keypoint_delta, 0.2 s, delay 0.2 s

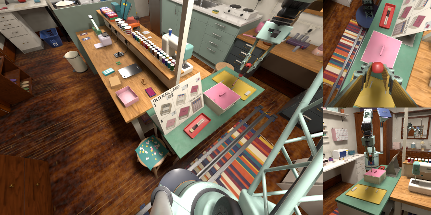R 576 460 628, -15 97 -18, -75 0 66, 32. Base. Camera 1565, 0 84 55, 100 0 0

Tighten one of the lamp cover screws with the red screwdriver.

R502510500475500521523499479 B500500500
